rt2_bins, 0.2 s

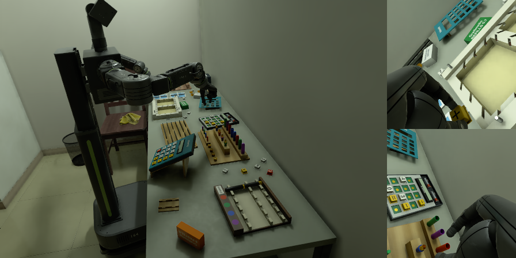R 473 -320 212, 0 0 -100, 91 42 0, 13, tips 12 21 104, 12 58 105, 6 36 62, -8 34 56, -18 33 50. L 368 369 93, 0 1 -100, -94 34 1, 7, tips 13 -25 105, 13 -53 105, 6 -37 56, -8 -35 50, -18 -34 45. Base. Camera 28 -1350 640, 30 84 -45, 93 -36 -7

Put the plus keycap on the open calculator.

0 128 128 128 128 128 128 213 128 128 128 128 128 128 128 128 128 128 128 128 128 128 128 147 96 128 127 129 113 255 128 128 128 128 128 128 128 128 128 128 128 128 128 128 128 128 128 128
